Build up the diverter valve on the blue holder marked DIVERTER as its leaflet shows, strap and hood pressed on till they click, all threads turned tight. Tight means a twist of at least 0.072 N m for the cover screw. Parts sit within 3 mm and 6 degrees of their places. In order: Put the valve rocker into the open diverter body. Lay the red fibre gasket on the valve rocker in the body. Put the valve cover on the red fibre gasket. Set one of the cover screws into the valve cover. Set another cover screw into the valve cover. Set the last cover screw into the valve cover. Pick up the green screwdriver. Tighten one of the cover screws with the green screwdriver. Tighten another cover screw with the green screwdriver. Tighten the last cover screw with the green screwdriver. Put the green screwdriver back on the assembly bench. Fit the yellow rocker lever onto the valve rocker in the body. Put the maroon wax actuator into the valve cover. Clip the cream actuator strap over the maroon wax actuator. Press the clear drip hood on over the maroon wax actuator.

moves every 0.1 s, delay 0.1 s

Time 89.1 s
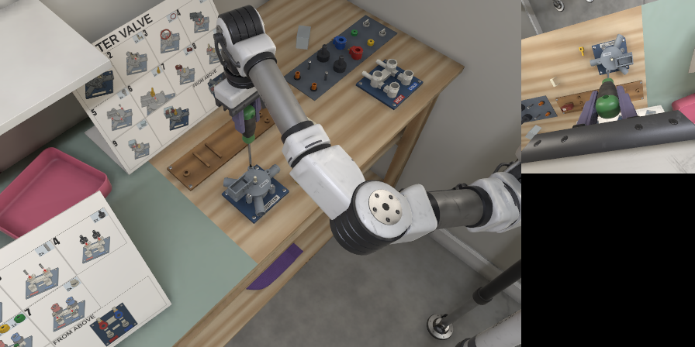C557 R496680395503600498431501428031e541646324

R500496499500455500500
R500499498500443500500
R499500498499440500500
R500500499499440500500
R500499499499440501500
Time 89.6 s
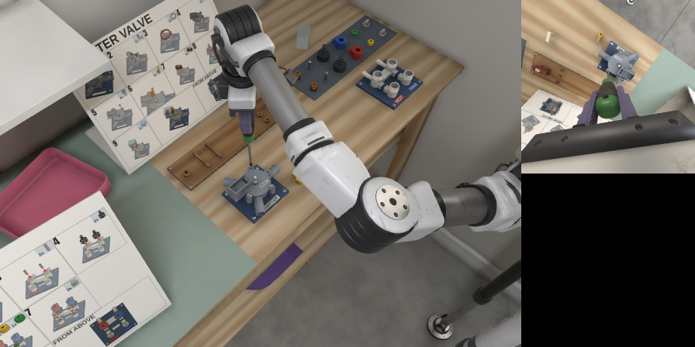C557 R495679395504600500518499402031e543642323

R501499499500440501500
R501500499500440501500
R501500499500440500500
R501500499500440500500
R501500499499440500500e503496497
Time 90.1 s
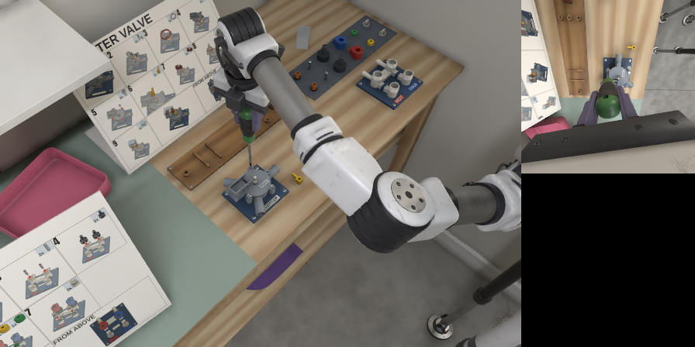C557 R496679395502600503596499470031e546636321

R502499500499440500500e501499498
R502500501500441500500e499503498
R501500501500441501500e501500498
R501500501499440501500e500500500
R501499501499440500500e500499502
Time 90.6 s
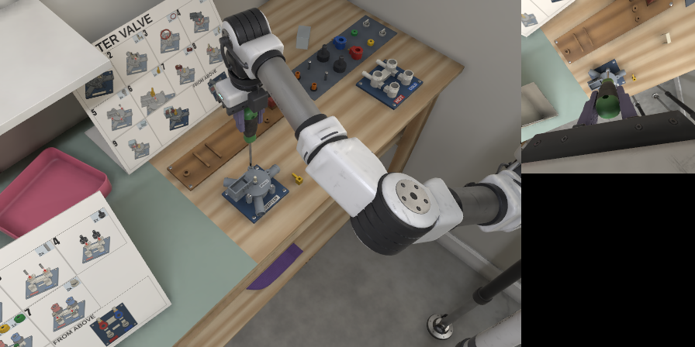C557 R497679395499600502571499570031e547636320

R501500502499440500500e501497503
R500500501499440500500e501495504
R500499501499440501500e498502503
R500499501499440501500
R500500501500440501500e499499504
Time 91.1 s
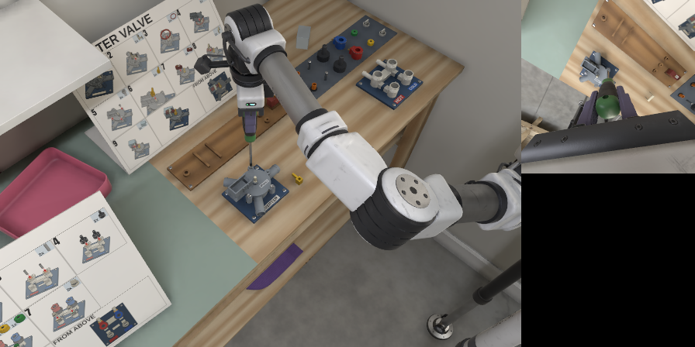C557 R497679395499600499471501596031e546635322

R500499502500444501500e498502503
R500500501500464500500
hold
R500500500500497500500
hold
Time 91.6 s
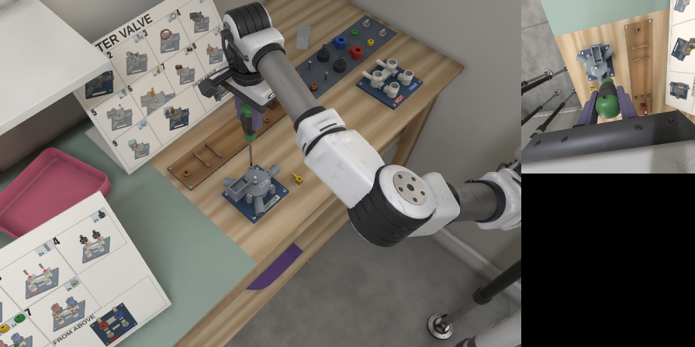C557 R497679396500600498426501567031e546635323

hold
R500503499
R499505499
R499506499
R500506500500504499500
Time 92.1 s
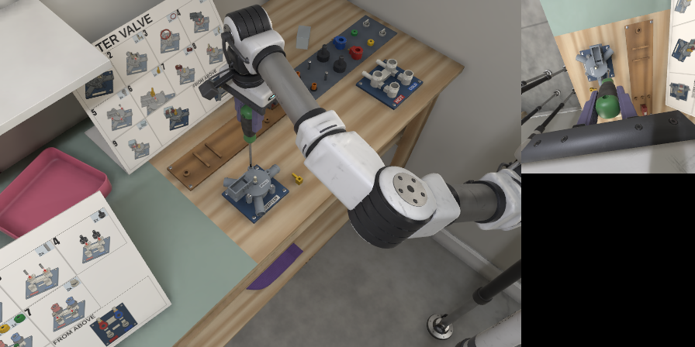C557 R496680396499600499426500567031e546636322

R501505500500524499500
R501505499500546499500
R501505499500558499500
R501505498500561499500
R500505498500561499500
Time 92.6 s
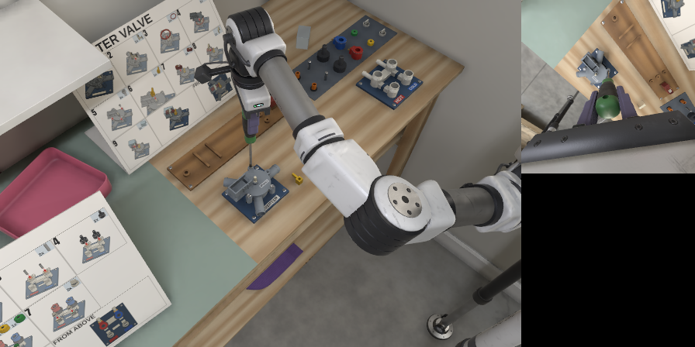C557 R497680395498600500493500600031e545640321

R500505498500560499500
R499505499500560499500
R499505499500561499500
R498505499500561499500e498506499
R498505499500561499500e499503500
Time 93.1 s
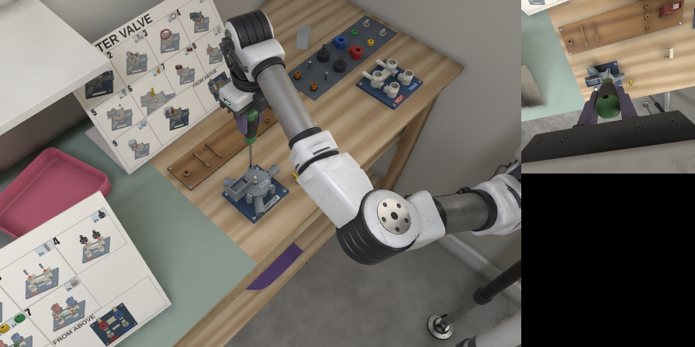C557 R497680394499600502585499553031e543646320

R498505499500561499500e498505501
R498505500500561499500e500500501
R498505500500560499500e499500502
R499505501500560499500e498503503
R499505501500561499500e499499504
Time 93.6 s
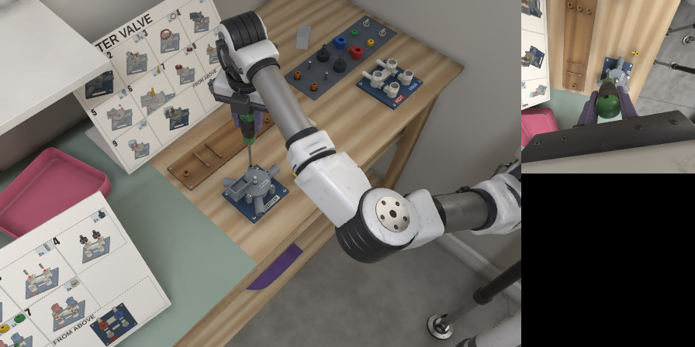C557 R496680394502600502587499451031e542646321

R499505501500561499500e499501503
R499505501501561499500e497505503
R499505501501561499500e499499503
R499505502500560499500e499500504
R500505502500560499500e497506504
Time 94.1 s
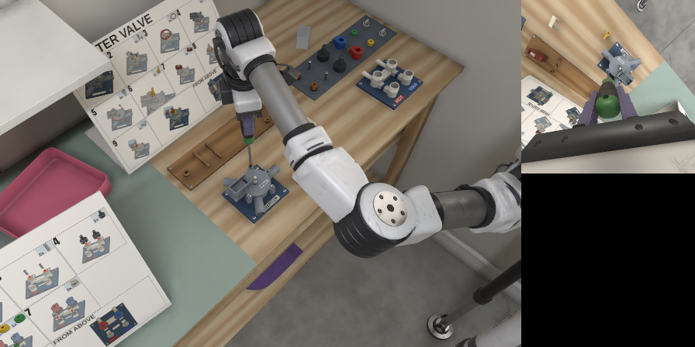C557 R496680395503600500497500400031e542645323

R500505502500561499500e496510503
R500504502501557499500
R500500501501537499500
R500496501500511499500
R500495500500479500500
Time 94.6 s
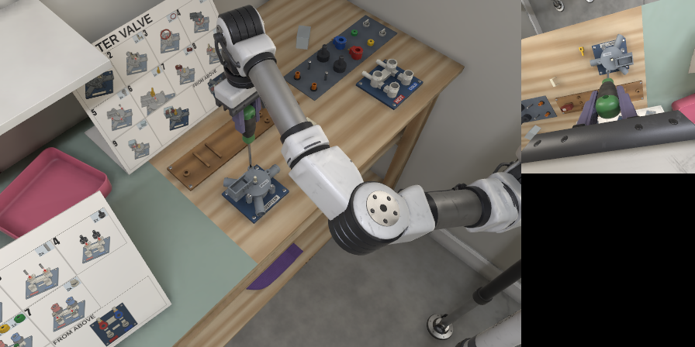C557 R495680395503600498431501428031e541647324

R500497499500455500500
R499499498500443500500
R499500498500440500500
R500500498499440501500
R501499499499440501500
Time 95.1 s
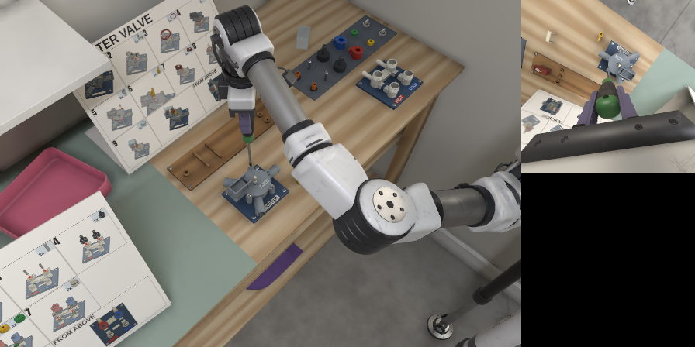C557 R495679395504600500519500402031e543643323

R501499499500440500500
R501500499500440500500
R501500499499440500500
R501500499499440500500
R501499499500440501500
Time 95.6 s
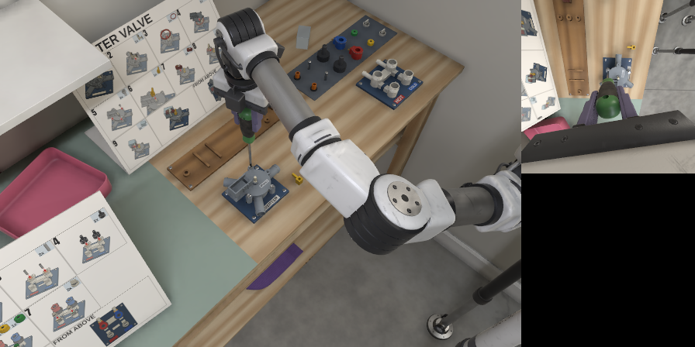C557 R496679395502600502596498470031e546637321

R501500500500441501500e502498497
R502499500500441500500
R501500501499440500500e499501501
R501499501499440501500e500500500
R501500502499440501500e500499501
